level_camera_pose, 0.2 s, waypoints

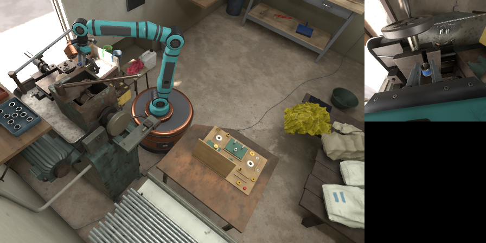R -521 1011 1098, -16 96 -24, 83 0 -56, 24. Base. Camera 2077, 10 82 56, 99 -13 0
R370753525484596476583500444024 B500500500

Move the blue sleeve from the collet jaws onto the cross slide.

R370759525483596477581500441016
